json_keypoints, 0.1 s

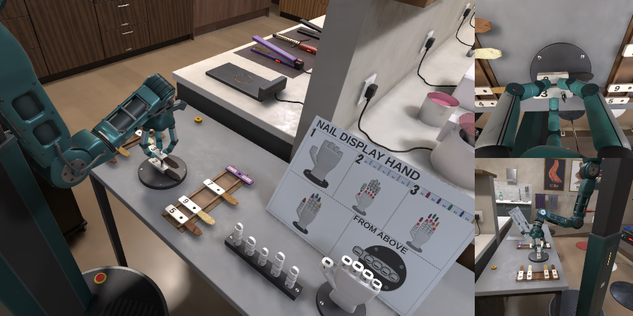R 188 323 80, -1 -4 -100, 46 -89 3, 22, tips 0 -15 152, 13 8 153, -24 14 154. Base. Camera 495 -368 701, -8 75 -66, 98 17 8
{"arm": {"points": [189.8, 327.8, 199.5, 178.6, 341.4, 78.9, 197.8, 304.2, 80.2], "thumb": [0.0, -14.9, 151.9], "index": [13.1, 7.6, 152.8], "middle": [-24.1, 13.9, 153.8]}, "base": [0.0, 0.0, 0.000]}

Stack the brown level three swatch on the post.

{"arm": {"points": [189.5, 326.9, 171.7, 181.9, 334.2, 51.4, 194.3, 310.3, 52.2], "thumb": [0.0, -12.9, 150.9], "index": [10.9, 6.4, 151.9], "middle": [-6.9, 4.4, 146.1]}}
